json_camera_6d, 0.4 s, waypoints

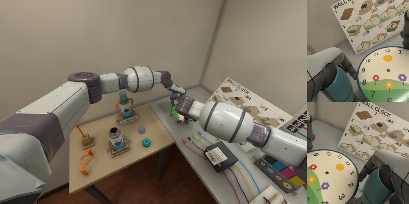R 246 122 790, -4 66 75, 94 -24 25, 28, tips 21 24 153, 22 91 154, 9 54 93. L 182 10 919, 4 83 56, -94 22 -27, 28, tips 20 -24 153, 22 -91 155, 9 -54 93. Base. Camera 718, 0 -75 -66
{"right": {"position": [0.246, 0.122, 0.790], "rotation": [-0.345, -0.717, 0.606, 0.938, -0.238, 0.252], "gripper": 0.028, "thumb": [0.021, 0.024, 0.153], "index": [0.022, 0.091, 0.154], "middle": [0.009, 0.054, 0.093]}, "left": {"position": [0.182, 0.010, 0.919], "rotation": [0.346, 0.519, -0.782, -0.938, 0.223, -0.267], "gripper": 0.028, "thumb": [0.020, -0.024, 0.153], "index": [0.022, -0.091, 0.155], "middle": [0.009, -0.054, 0.093]}, "base": [0.000, 0.000, 0.000]}

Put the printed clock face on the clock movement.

{"right": {"position": [0.291, 0.146, 0.720], "rotation": [-0.550, -0.648, 0.526, 0.832, -0.371, 0.412], "gripper": 0.019, "thumb": [0.022, 0.032, 0.152], "index": [0.022, 0.084, 0.154], "middle": [0.009, 0.054, 0.090]}, "left": {"position": [0.191, 0.049, 0.829], "rotation": [0.548, 0.447, -0.707, -0.834, 0.358, -0.421], "gripper": 0.013, "thumb": [0.026, -0.027, 0.153], "index": [0.022, -0.089, 0.154], "middle": [0.008, -0.055, 0.093]}, "base": [0.000, 0.000, 0.000]}
